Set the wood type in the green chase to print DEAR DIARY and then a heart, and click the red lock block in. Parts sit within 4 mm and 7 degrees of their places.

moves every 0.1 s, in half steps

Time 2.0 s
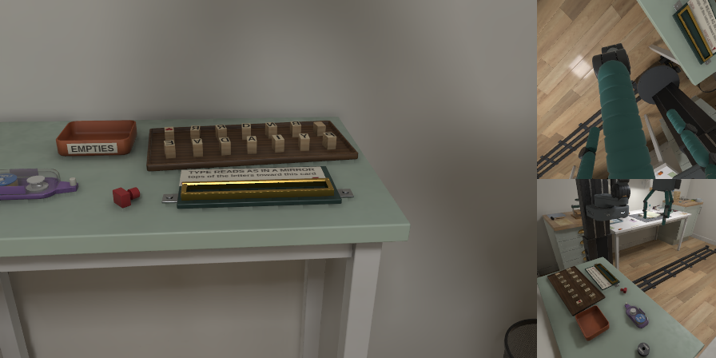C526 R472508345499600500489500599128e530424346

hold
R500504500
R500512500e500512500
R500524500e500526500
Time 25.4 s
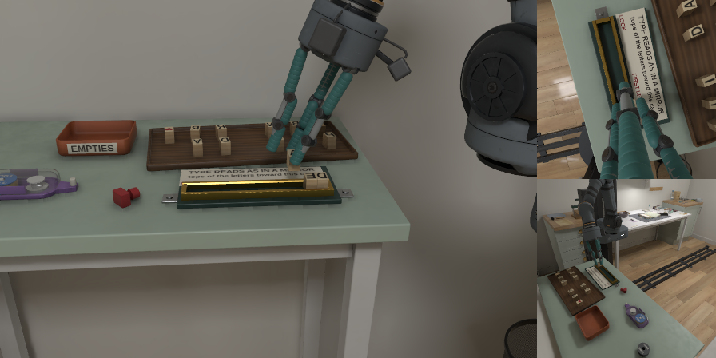C526 R510570415462593498447480582029e556461379

R509530479
R503522495
hold
hold
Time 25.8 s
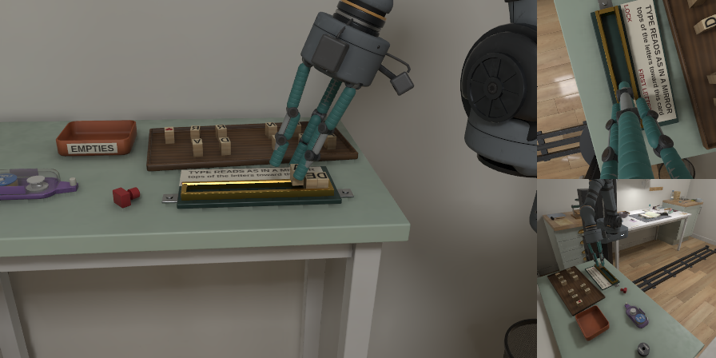C526 R511574414463593498446481582029e555461380

hold
R502504500500500502500
R502508500e496506501
R502512500499500502500e492508502
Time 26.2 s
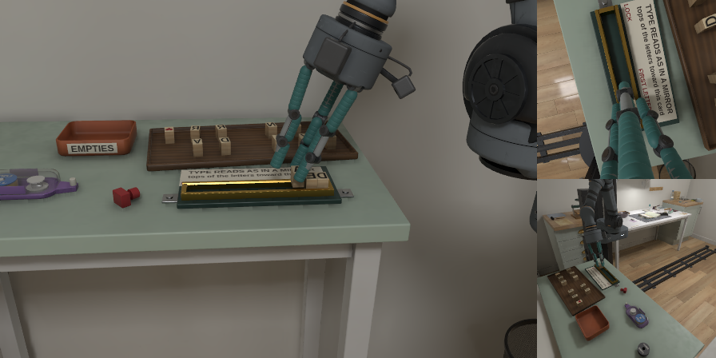C526 R511575414462592497446480582029e555462380

R502512500
R502512500
R504510499
hold
